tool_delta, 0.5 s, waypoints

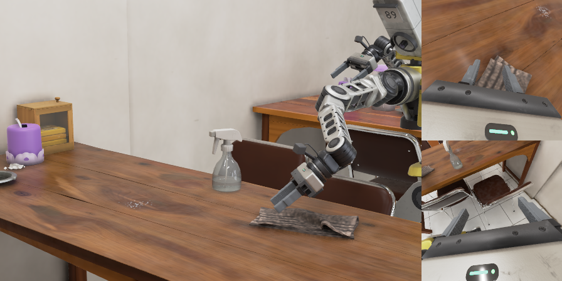R 502 300 2513, -77 55 -32, -44 -10 89, 110. L 172 518 1641, -76 65 -5, -6 0 100, 50. Camera 583, 0 21 98, 100 0 0

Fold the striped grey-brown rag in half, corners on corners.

R500500500 L502506521495500504500
